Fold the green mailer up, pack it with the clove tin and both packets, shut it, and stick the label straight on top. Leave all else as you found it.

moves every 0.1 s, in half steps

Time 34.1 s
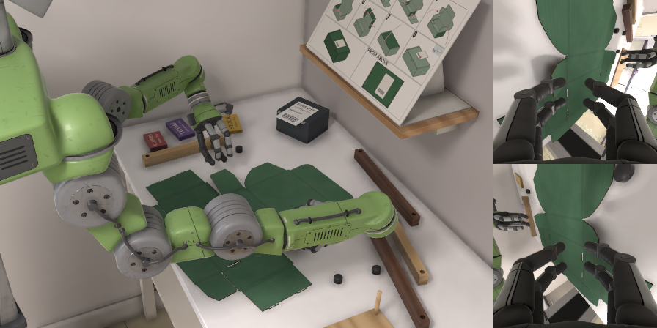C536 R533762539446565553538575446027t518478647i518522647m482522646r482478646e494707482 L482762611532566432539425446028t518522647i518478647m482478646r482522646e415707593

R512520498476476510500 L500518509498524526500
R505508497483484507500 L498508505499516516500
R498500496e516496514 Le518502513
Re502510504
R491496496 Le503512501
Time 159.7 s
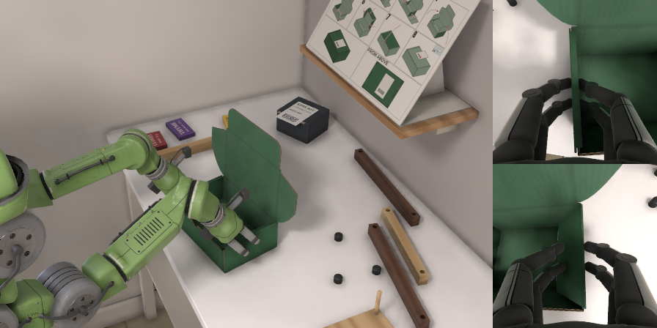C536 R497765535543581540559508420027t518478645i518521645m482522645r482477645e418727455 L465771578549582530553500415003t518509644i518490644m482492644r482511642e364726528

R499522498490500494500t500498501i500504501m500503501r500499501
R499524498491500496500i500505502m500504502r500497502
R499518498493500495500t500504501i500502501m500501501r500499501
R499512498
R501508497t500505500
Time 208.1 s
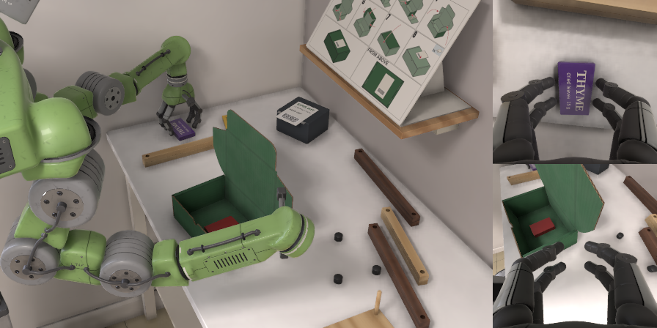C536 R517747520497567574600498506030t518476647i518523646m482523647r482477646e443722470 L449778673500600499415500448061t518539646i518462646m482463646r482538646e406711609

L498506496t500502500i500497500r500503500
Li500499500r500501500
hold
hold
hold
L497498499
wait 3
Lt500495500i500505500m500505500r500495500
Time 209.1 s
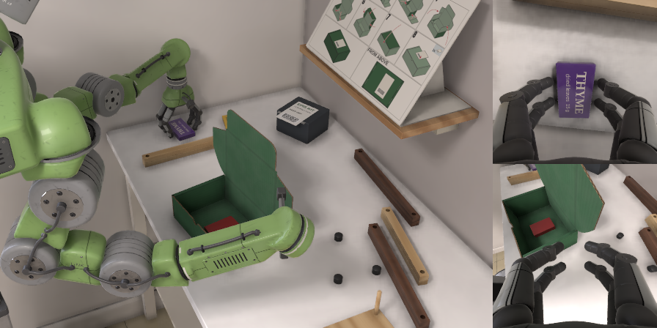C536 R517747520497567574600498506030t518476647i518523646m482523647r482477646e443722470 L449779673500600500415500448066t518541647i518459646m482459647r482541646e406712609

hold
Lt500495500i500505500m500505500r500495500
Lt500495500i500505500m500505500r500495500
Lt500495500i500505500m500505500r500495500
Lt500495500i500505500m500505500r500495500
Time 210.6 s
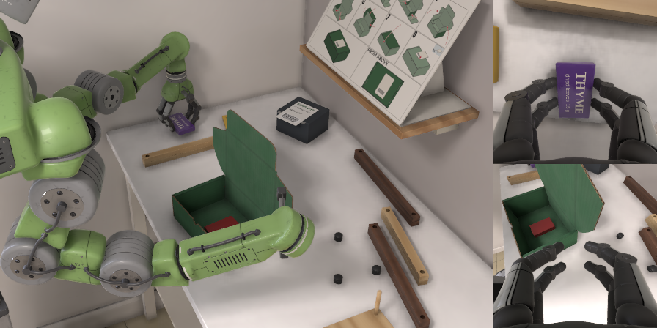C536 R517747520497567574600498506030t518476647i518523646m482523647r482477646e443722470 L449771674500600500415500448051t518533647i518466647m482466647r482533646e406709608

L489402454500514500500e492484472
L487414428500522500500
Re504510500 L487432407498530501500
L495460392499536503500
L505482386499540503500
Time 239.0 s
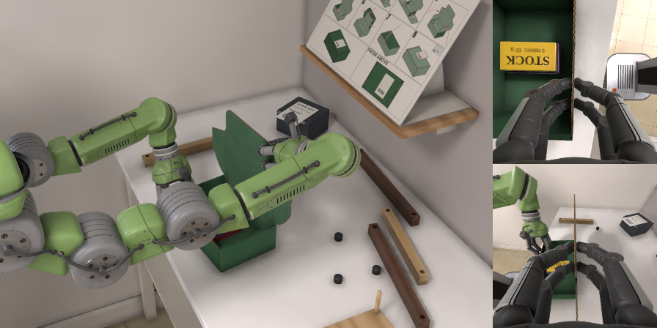C536 R512716551452550572584501555000t518495646i518507646m482507646r482495646e472696475 L459768560521593469416500446000t518503645i518491645m482491646r482503645e378714543

hold
hold
R496498497
hold
R491498496508500489500
R484500491520500469500
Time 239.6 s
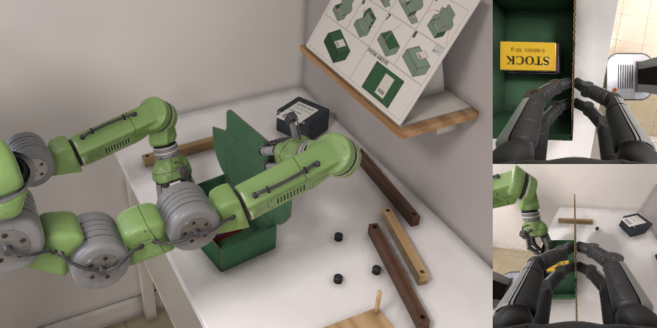C536 R512716551453550573584498555000t519495646i518507646m482507646r482495646e471697474 L460768560520593469416500446000t518503645i518491645m482491646r482503645e378714543

R476502485529500453500
R475504484534500448500 L496498497
R476506485534500448500
R480510488534500448500
R483514489533498446500
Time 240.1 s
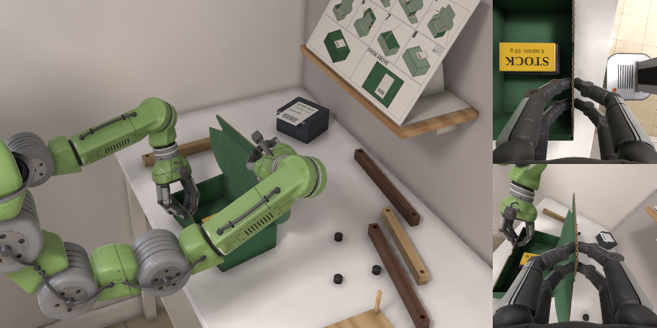C536 R508717548475543587573449546000t519496645i518508646m482506646r482494646e457720467 L459768560520593469416500445000t518503645i518491645m482491645r482504645e378714543

R483516489534498445500t500527481m500461468r500542467
R485518490534500445500
R485520490534500445500
R488522490534500445500
R492524493534500445500
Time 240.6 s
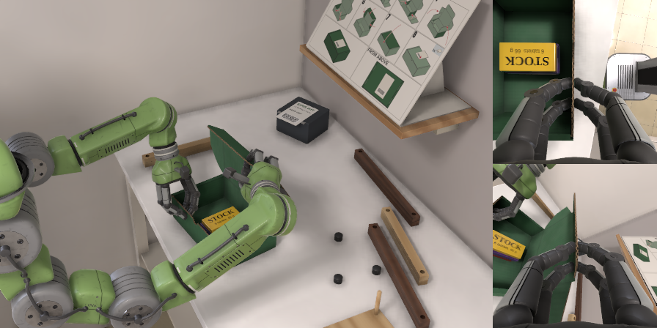C536 R504721546490522597539411524000t519496645i518508646m482506646r482494646e444737460 L459768560520593469416500445000t518503645i518491645m482491645r482503645e378714543

R495526496534500445500
R496526497532500445500
R499526498533500446500
R499526498534500445500
R502526499534502445500
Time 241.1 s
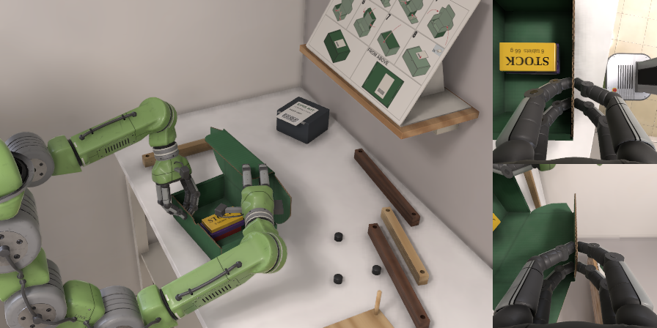C536 R504726546494495600493400495000t519496645i518508646m482506646r482494646e437746457 L459768560521593469416500445000t518503645i518491645m482491645r482503645e378714543

R504524500533502446500
R506524503533500446500
R507524505533500446500
R506518503526502459500
R504508500514502479500
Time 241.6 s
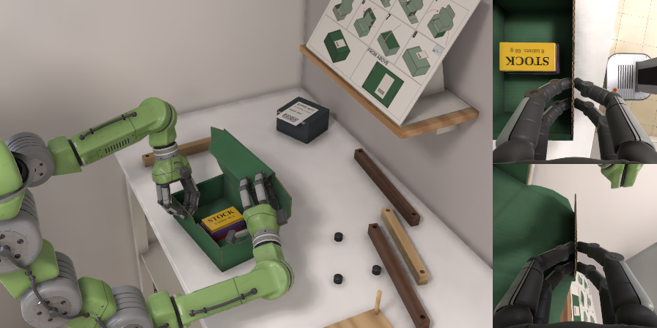C536 R505732546487471595453418469000t519496645i518508646m482506646r482494646e441747459 L459768560520593469416500445000t518503645i518491645m482491645r482503645e378714543

R499496498496500505500t499527482m500460468r500542466 Lt500473481r500464472
R493486495477500533500
R489476492465500550500
R489472492464500555500
R493472495464500555500
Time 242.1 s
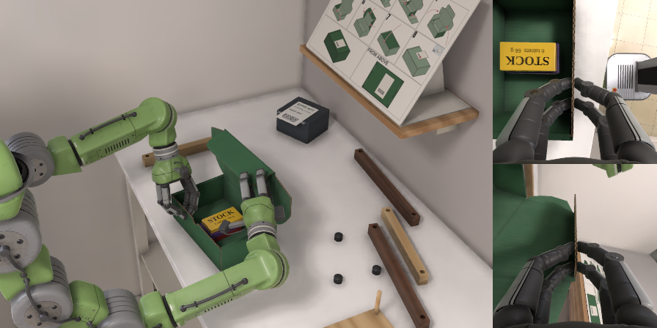C536 R504728546493486599478404485000t518496645i518508646m482506646r482494646e437747457 L459768560520593469416500446000t518503645i518491645m482491646r482503645e378714543

R496472497462500556500
R499472498462500556500
R503472501464500555500
R504472503465500557500
R505474504463500558500
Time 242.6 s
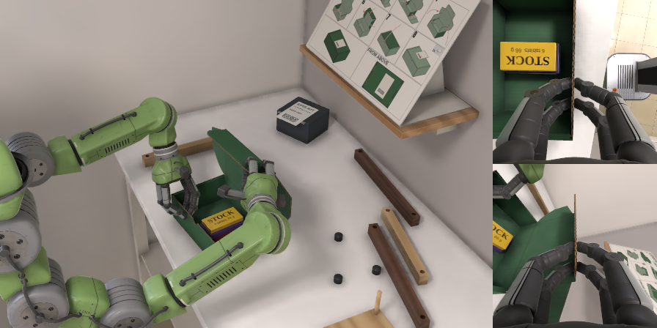C536 R504723546492516598528406518000t518496645i518508646m482506646r482494646e442740459 L459768560520593469416500446000t518503645i518491645m482491646r482503645e378714543

R504478503470500545500
R501488502484500522500
hold
R496498497500500500500
hold
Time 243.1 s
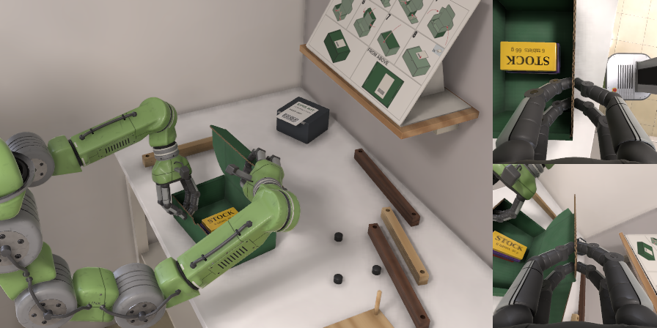C536 R505720546488528595546416530000t518496645i518507646m482506646r482494646e447735461 L459768560520593468416500446000t518503645i518491645m482491646r482503645e378714543

hold
Rt500515492i500476486m500477486r500524486 Lt500485492i500523488m500524487r500480489
Rt500499500i500499500m500499500r500501500 Lt500500499i500501500m500501500r500499500
Ri500501500m500501500r500499500 Lt500501500i500499500m500499500r500501500
Rt500499500i500501500m500501500r500499500 Lt500501500i500499500m500499500
Rt500499499i500501499m500501499r500499499 Lt500501499i500499499m500499499r500501499
Rt500498499i500502499m500502499r500498499 Lt500502499i500498499m500498499r500502499
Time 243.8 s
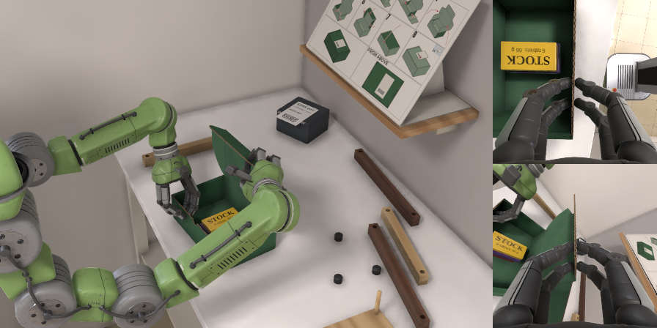C536 R505720546488528595546416530002t518492646i518510646m482509647r482492646e447735461 L459768560520593469416500445002t518506646i518489646m482489646r482506646e378714543

Rt500492500i500507500m500507500r500492500 Lt500509500i500493500m500493500r500509500
Rr500492500 Lr500509501
Ri500504501r500494501 Lt500507501i500496501m500496501
Li500500501m500500501
R500492482t500494500i500505500m500505500r500495500 L494480506t500506501i500496501m500496501r500506501e502498504
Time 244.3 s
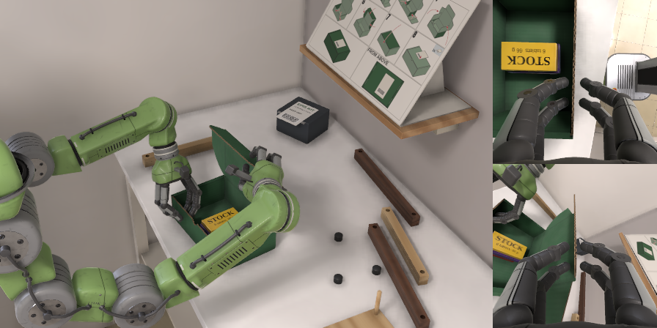C536 R505720546488528595546416530015t518485646i518516647m482516647r482484647e447735461 L459768560520593469416500445017t518515646i518483646m482483647r482515646e378714543

R503482451t500493500i500506500m500506500r500494500 L487446514i500496500m500496500e502494508
R509480432497502504500 L482422530499500498500t500506501i500495500m500495500r500506501e504492516
R517486430494504510500i500504500m500504500r500496500 L478418548496496497500t500504500i500496500m500496500r500505500e508490528
R528498442486510521500 L477426569492492493500r500503500e507492539
R539504459477516533500 L479438584485486490500e505494552
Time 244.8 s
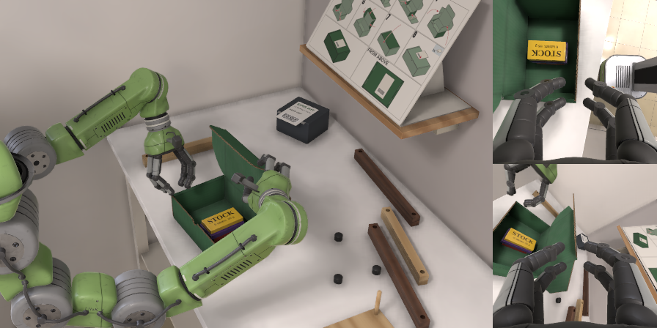C536 R509718531489531594553422532029t518478646i518522646m482522647r482478647e449733456 L455750570524591467418501443030t518523647i518478647m482478647r482522647e379713548

R543508475469522544500e521476500 L477450589482482487500e497484554
R544510486464524548500e522482504 L477454589481480485500e491476552
R541512492464524548500 L489454583483480484500
R538514498464524548500 L513450577483480484500
R529516503467524545500 L542452571483482484500
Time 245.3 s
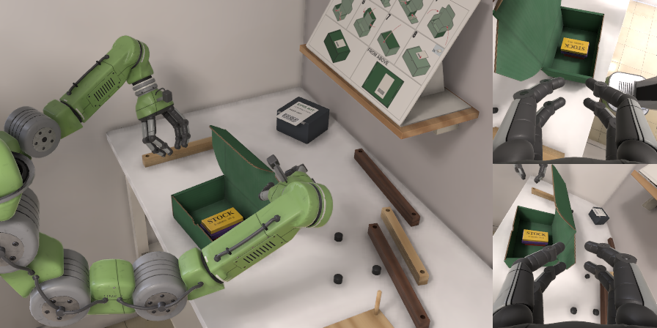C536 R521722527490554584585461535029t518478646i518523646m482523647r482477646e460722458 L454737592542581458429500430031t518523647i518477647m482477647r482523647e378707562

R522520504470522541500 L568460564484484486500
R519518506470520538500 L582464561486484487500
R518518504472520537500 L587466558488482486500
R513512502479516529500e522448516 L568472543492486489500e528486531
R504504500490508515500 L534484518496492493500
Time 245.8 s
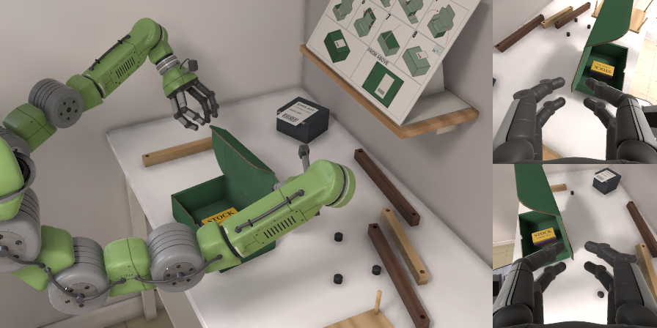C536 R526727529482568571597501524029t518478646i518523646m482523647r482477646e467709463 L473728608556569454439497421031t518523647i518477647m482477647r482523647e389698577

hold
hold
L498498496
hold
hold
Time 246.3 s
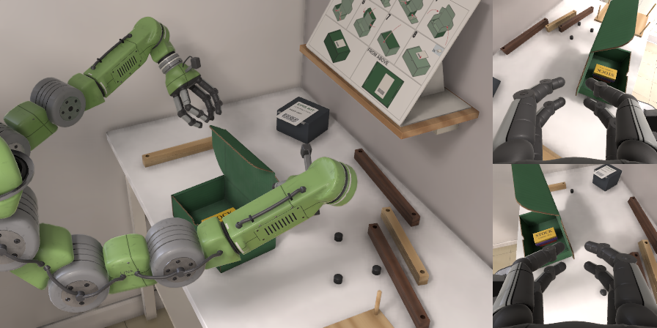C536 R526727528482569570597502523029t518478646i518523646m482523647r482477646e467708463 L475727608557569455440498420031t518523647i518477647m482477647r482523647e390698578

hold
hold
R499500498 L498500496
hold
hold
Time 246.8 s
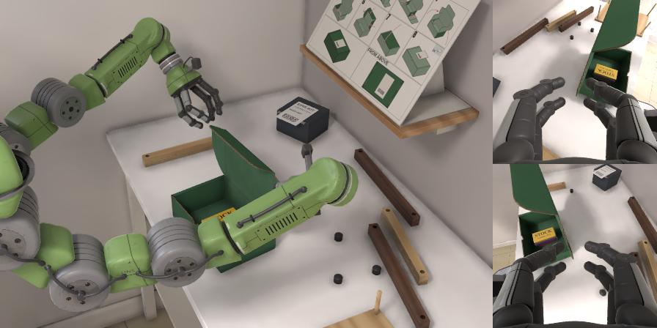C536 R527728528482569570597502523029t518478646i518523646m482523647r482477646e467708463 L475728608557569455440498420031t518523647i518477647m482477647r482523647e390699578

hold
R488512511501502497500i500499500m500498500r500501500 L504512486502500499500t500497499i500505499m500505499r500496499
R477524521503502496500t500508498i500487496m500487496r500513496 L509524475503500496500t500488496i500518494m500518494r500482494
R473530526503500496500t500501500i500498500m500498500r500502500 L511530469t500497499i500505498m500506498r500495498
R479526525t500507498i500489497m500489497r500511497 L512526471t500488497i500517494m500517494r500483494
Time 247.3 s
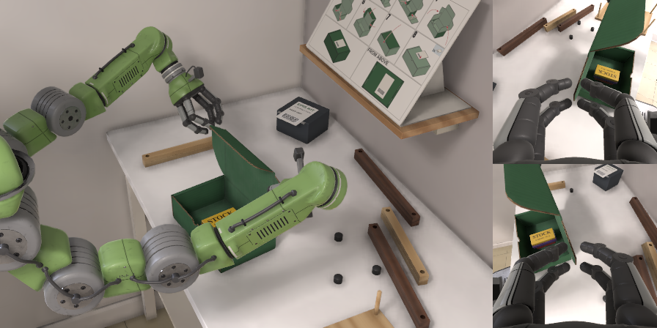C536 R523732533484568571598500522019t518481645i518517645m482516645r482483645e464713464 L477733603558568456440500420013t518516645i518487644m482488644r482512644e390703575

R482526525t500498502i500504502m500504502r500496502 L515528472t500504502i500492503m500492503r500508503
R484526522 L514526475
R490516515m500506502 L509518482t500508503m500487505
Rt500499500 Lt500503501
Lm500498500
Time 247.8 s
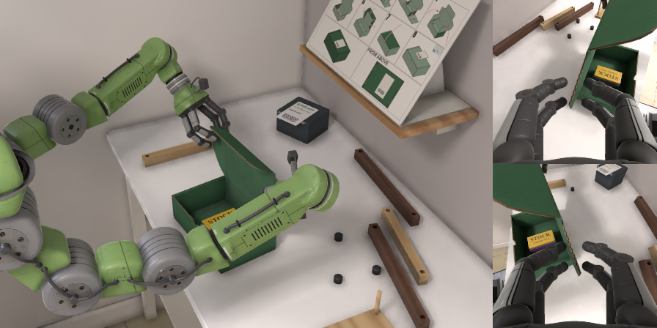C536 R521737537484568571598500522023t518480647i518520647m482519647r482481647e461716466 L480737600558568456440500420024t518520647i518480646m482479647r482519646e390707572

Rt500504500i500497500m500497500r500503500 Lt500497500i500502500m500504499r500498500
Rt500505500i500495500m500495500r500505500 Lt500495500i500505500m500507499r500496500
Rt500505500m500495500 Lt500495500
Rt500506500i500495500m500495500r500505500 Lt500495500i500505500m500505500r500496500
Rt500505500i500495500m500495500r500505500 Lt500495500i500505500m500505500r500496500
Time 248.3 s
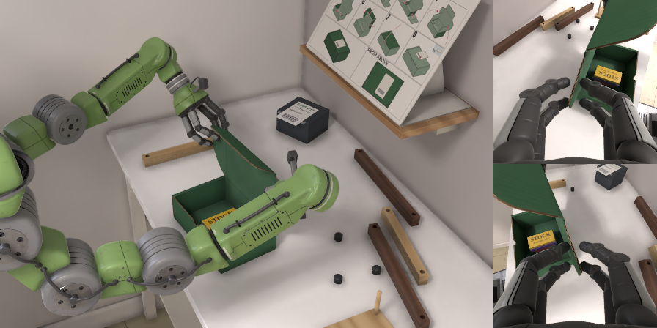C536 R521737537484568571598500522012t518486647i518514647m482514647r482486647e461716466 L480737600558568456440500420012t518514647i518486646m482485647r482515646e390707572

Rt500501500i500495500m500495500r500505500 Lt500495500i500505500m500502500r500496500
Ri500495500m500499500r500505500 Lt500495500i500505500m500499500r500496500
Rt500499499i500495500r500505500 Lt500499500i500505500r500496500
Ri500495500r500505500 Li500505500r500496500
Rt500501500i500497500m500498500r500503500 Li500505500r500495500
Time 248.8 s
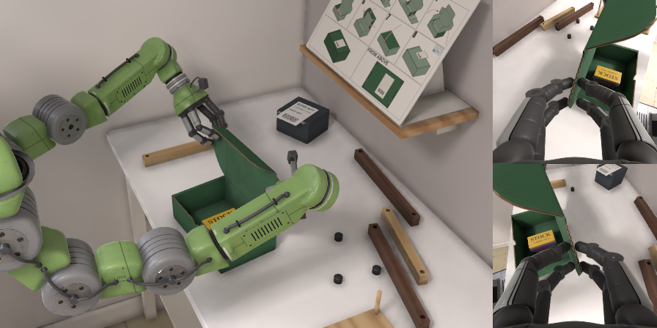C536 R521737537484568571598500522005t518486647i518507647m482513647r482493647e461716466 L480737600558568456440500420003t518511647i518492647m482484647r482510646e390707572

Rt500513494i500484491m500481491r500516491 Li500504500r500495500
Rt500525487i500469479m500465479r500531479 Li500500499r500495500
Rt500532480i500462469m500457468r500539468 Lt500487494i500517491m500518493r500485492
Rt500530482r500538470 Lt500475486i500532478m500533481r500471480
Lt500468479i500542467m500542470r500463469
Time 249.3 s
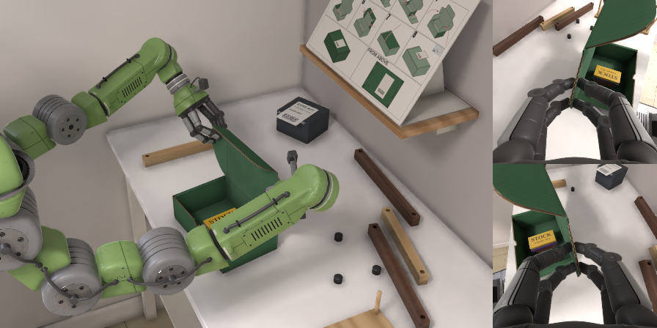C536 R521737537484568571597500522000t518491645i518503645m482509645r482496645e461716466 L480737599558568456440500420000t518508646i518495646m482489645r482502644e390707572

Rm500460470 Lm500540472r500465471
Lm500539473
Lt500471481
hold
R495498496500504500500 L495498498500496500500
R482498491500524500500 L485500488500476500500
R466500487500544500500 L473500476500454500500
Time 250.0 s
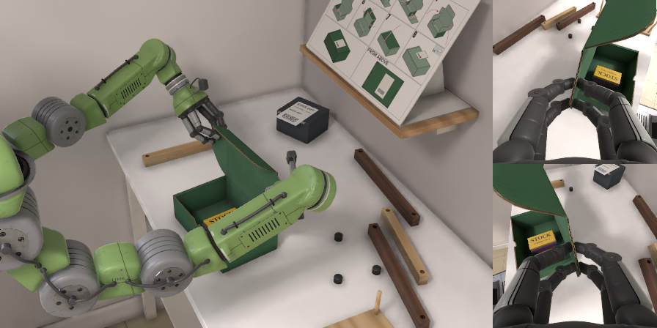C536 R520737537488569572599500516000t518491645i518504645m482509645r482496644e458719465 L480737599561568459445500417000t518508645i518495645m482489645r482502644e388709569

R455498488500556500500 L469498467500442500500
R456498494500558500500 L476498463500440500500
R460498505500558500500 L487498462500442500500
R461500516503558501500 L496500459500442500500
R461500525503558501500 L505500454499442498500
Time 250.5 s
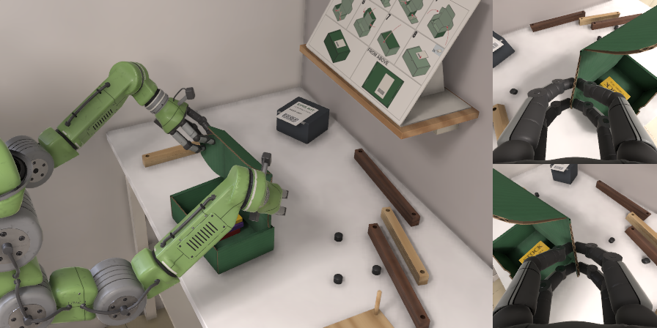C536 R511737535525569568594500465000t518493644i518505645m482508645r482496644e436733462 L474737592572569495494500400000t518506645i518494646m482490645r482502644e374722548

R461500532502558499500t500525484m500460470 L512498451499444498500
R462498540500556500500e453518523 L519496451501444497500t500474483m500537474r500464472
R466498547500556500500e469510535 L529496453502444499500
R476498558502554499500 L542496455502446499500
R484498563501550497500 L548496459502452499500i500546466m500535474r500461469
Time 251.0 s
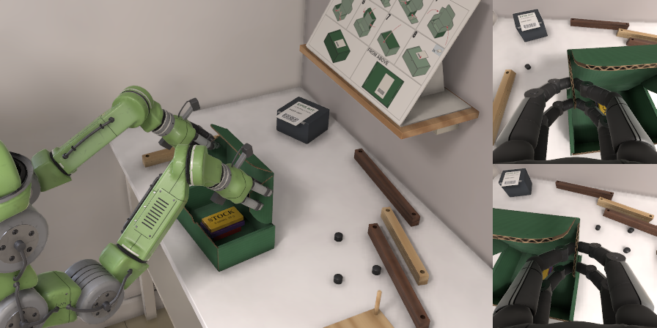C536 R506737542557569546562500422000t519497643i518510645m482506644r482494645e425736467 L479737584565569533546500411000t519501643i518488647m482493644r482505645e372725536

R487498548499530498500t500521485i500456469m500462472r500540469 L537498467502470499500
R487500527500504500500i500454468 L519500476500496500500
R488500504500474500500r500540468 L498500488500526500500
R489500488500454500500m500462471 L482500496500546500500
R493500479500444500500 L477498503500556500500
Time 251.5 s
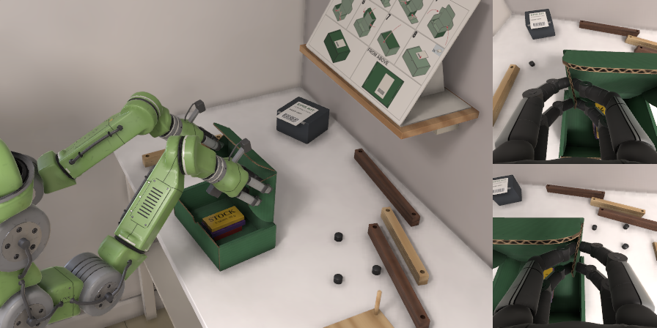C536 R506737544559568543559500419000t519499643i518512646m482506644r482494646e425736469 L480737583564568536550500413000t519500643i518487647m482493644r482505645e373724536

R499498476500442500500 L478498509501558502500
R508498477499442498500 L484498517501558502500
R517500480499444498500 L490498524500556500500
R522498482500446500500t499521485i500456470 L492498527500556500500
R522498482500450500500t499517489i500466480m500470481r500532479 L492498527502552499500t500483488i500537478m500528482r500469479
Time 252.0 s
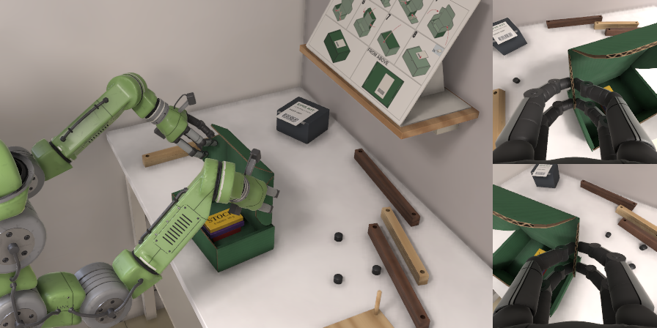C536 R509737538534568565589500454000t519497643i518509645m482506644r482494645e431734462 L476737588573568504506499400000t519502644i518490646m482493644r482505645e372723544

R516498487499466498500t500507496i500488495m500489494r500512494 L493498517502534499500t500493496i500513495m500511495r500488494
Rt500501499i500502500m500499500r500499500 Lt500499499i500498500m500501500r500501500
Rt500500499i500503500m500500499 Lt500499499i500497500m500500499
Rt500500499i500503500m500500499r500498500 L496498497t500500499i500497500m500499499r500502500
Rt500499499i500502500m500501499r500498500 Lt500501499i500497500m500499499r500502500
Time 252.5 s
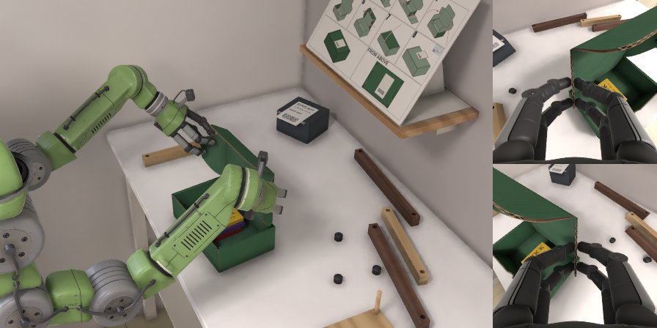C536 R510737536524568569595500467002t519494644i518512646m482509645r482492646e436733462 L475737590573568494492500400002t519504644i518487647m482490645r482507646e373722548

Rt500495500i500506500m500505500r500493500 Lt500506500i500494500m500495500r500508500
Rt500491502i500505501m500507501r500492501 Lt500511502i500495500m500492501r500509501
Rt500491503 Li500498500m500492502
Rm500504501 Lm500496502
R495494496t500495501i500503500m500504501r500496500 L495494498t499505501i500498500m500497501r500505500
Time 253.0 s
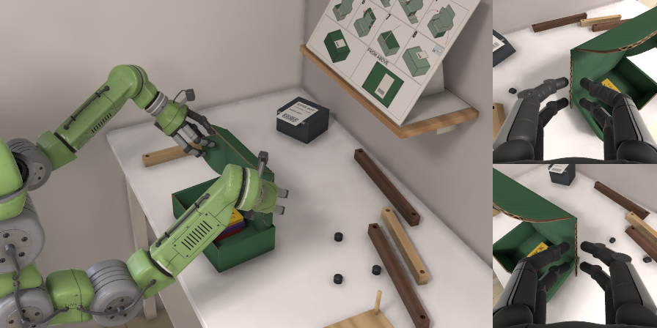C536 R511737536524568569594500467016t519484646i518517647m482516646r482484647e436732462 L475737590573568494492500400017t519515646i518482647m482482646r482516646e373722548

R487476480t500491501i500508500m500509501r500491500 L476476497t499510501i500492500m500493500r500509500
R480458463500498500500t500486501i500513500m500514501r500486500 L455458497500502500500t500514501i500487500m500487500r500514500e486498499
R486456448500492500500t500488500i500512500m500512500 L450456508499508498500t500512500m500489500e490500512
R501470450503486501500r500492500 L461470525499516498500t500507500e503496530
R527494465505472502500e546482489 L483494541498528496500
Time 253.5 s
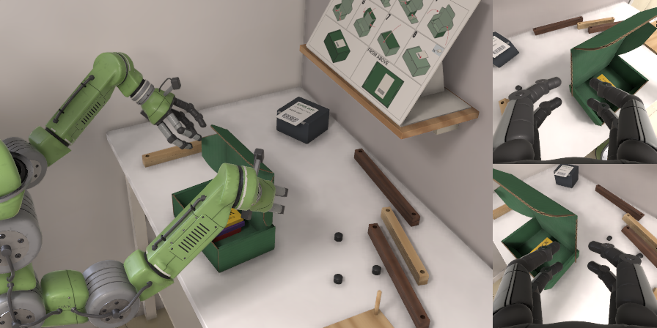C536 R508729527521567571596500472044t519470647i518530647m482529647r482471647e436730458 L466729592573567490486500401044t518530646i518470647m482470646r482530647e371721550

R547514486507458501500e571480497 L506514549497540495500
R555522498507452501500m500501500 L517522550496548493500i500499500
R549520503510452502500 L521520543495548491500
R539518509510454502500 L523518531495546491500
R531516515509454500500 L527516522498546492500
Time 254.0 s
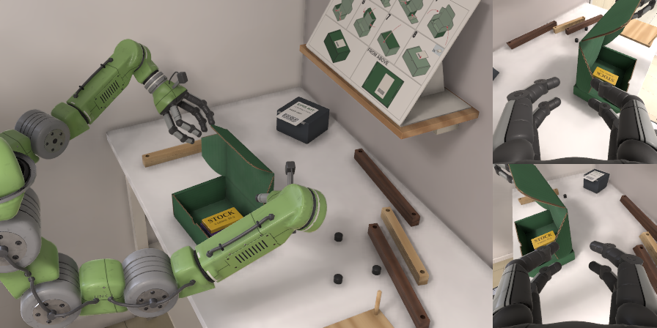C536 R520734527489562578599502512046t519469646i518531647m482531647r482469647e456721459 L470734603567562458448498414046t518531647i518469647m482469646r482530647e381713569

R526514520508456498500 L529514516498544492500
R526514523508460498500 L533514514498542492500
R517510518506472499500 L523508508497528495500
Re526472511 L508500502499512498500e524482524
hold
